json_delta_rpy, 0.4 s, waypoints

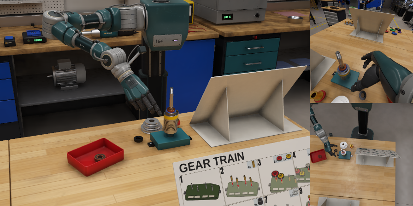R 551 -151 1019, -6 50 -86, 99 12 0, 77, tips 15 -7 124, 20 101 126, 4 68 118, -10 40 66, -21 39 59. Base. Camera 1736 -421 1583, -89 21 -41, 22 97 1

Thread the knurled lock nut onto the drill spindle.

{"arm": {"grip": 1.00, "thumb": {"thumb_x": 0.1, "thumb_y": -4.1, "thumb_z": -1.1}, "index": {"index_x": 3.5, "index_y": 5.1, "index_z": -1.7}, "middle": {"middle_x": 2.4, "middle_y": 38.2, "middle_z": 7.4}, "ring": {"ring_x": 0.0, "ring_y": -0.1, "ring_z": 0.0}, "little": {"little_x": -0.2, "little_y": 0.5, "little_z": -0.4}}, "base": {"forward": 0.0, "left": 0.1, "turn_left": 0.0}}
